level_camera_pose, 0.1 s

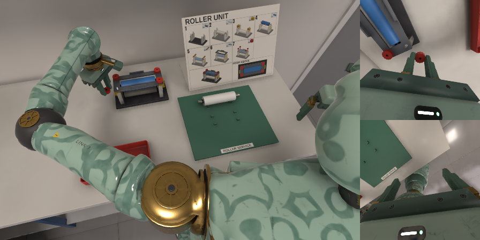R 426 517 324, 0 100 0, 99 0 -16, 110. L -275 589 500, 0 100 0, -41 0 -91, 25. Base. Camera 1584, 0 85 53, 100 0 0
R607629331500600500599500484110 L431647375500600500459500409025 B500500500

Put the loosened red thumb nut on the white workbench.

L429651372500600500424500435000
